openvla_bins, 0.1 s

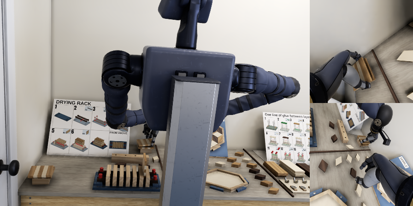R 202 209 1423, -9 97 22, -77 -21 61, 15, tips 15 26 124, 15 68 126, 6 43 74, -10 40 66, -21 39 59. L -26 219 1609, -25 95 16, 22 21 -95, 84, tips 15 2 124, 24 -97 125, 7 -97 125, -10 -40 62, -21 -39 57. Base. Camera 1491, 9 -97 -22

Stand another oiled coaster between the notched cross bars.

128 128 128 128 128 128 40 128 128 128 128 128 128 128 128 128 128 128 128 128 128 128 127 124 114 131 133 109 184 128 128 128 128 128 128 128 128 128 128 128 127 128 128 128 128 128 128
